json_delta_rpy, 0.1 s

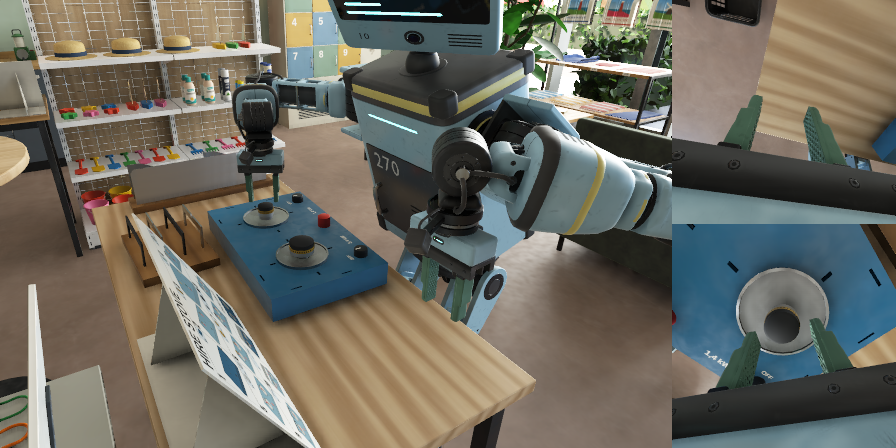R 339 -258 125, 0 1 -100, 85 -53 0, 54. L 340 403 216, 0 1 -100, 6 -100 -1, 46. Base. Camera 745 779 614, -46 -76 -46, -86 52 0

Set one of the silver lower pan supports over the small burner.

{"right": {"position": {"x": 15.3, "y": -9.3, "z": 6.6}, "rotation": {"roll": 0.0, "pitch": -0.1, "yaw": 2.9}, "grip": 0.45}}
